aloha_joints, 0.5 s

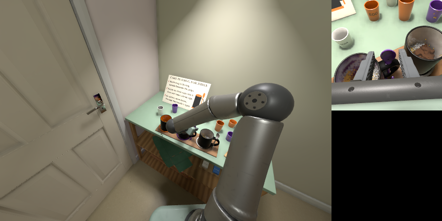R joints 35 30 58 130 -96 73 -41, 512 -50 129, 49 -65 -58, -80 -60 1, 41. Torso joints 424. Camera 18 147 668, 78 -2 -63, -3 -100 0
[0.612, 0.530, 1.019, 2.271, -1.681, 1.280, -0.719, 0.37, 0.424]

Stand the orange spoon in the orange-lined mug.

[0.850, 0.335, 1.239, 2.197, -1.335, 1.111, -1.035, 0.32, 0.424]
